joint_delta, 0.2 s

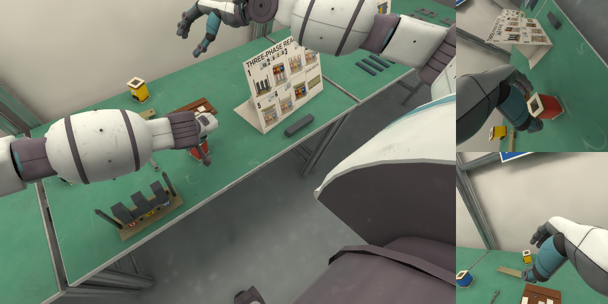R joints 59 71 -49 102 95 -27 27, 743 -334 1114, 20 68 -71, 97 -4 23, 71, tips 21 12 153, 30 103 155, 5 104 155. L joints 89 12 -107 104 27 -54 36, 577 -233 871, 40 13 -91, -31 95 0, 80, tips 21 -8 153, 30 -108 155, 6 -109 154. Torso joints 536. Base. Camera 127 -41 1501, 45 -32 -83, -58 -82 0

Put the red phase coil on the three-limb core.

R499500500500500500500500t500500500i500500500m500501500 L483499492477481519500501t500500500i500500500m500500500 B500500500
